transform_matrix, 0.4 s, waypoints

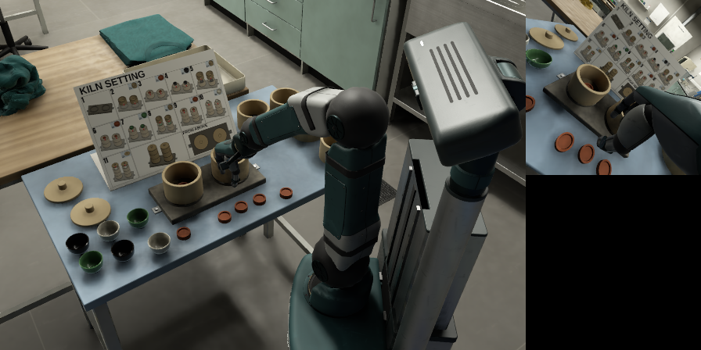R 335 -311 114, 1 -1 -100, 63 -78 1, 27, tips 15 18 124, 15 76 126, 6 44 74. Base. Camera 156 680 1006, 7 -75 -66, -100 -9 0
matrix: 0.776 0.630 0.011 0.335 0.631 -0.776 -0.007 -0.311 0.005 0.012 -1.000 0.114; gripper: 0.027; thumb: 0.015 0.018 0.124; index: 0.015 0.076 0.126; middle: 0.006 0.044 0.074
base: 0.000 0.000 0.000

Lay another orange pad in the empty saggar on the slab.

matrix: 0.807 0.590 0.002 0.303 0.590 -0.807 -0.001 -0.308 0.001 0.002 -1.000 0.069; gripper: 0.028; middle: 0.006 0.044 0.073
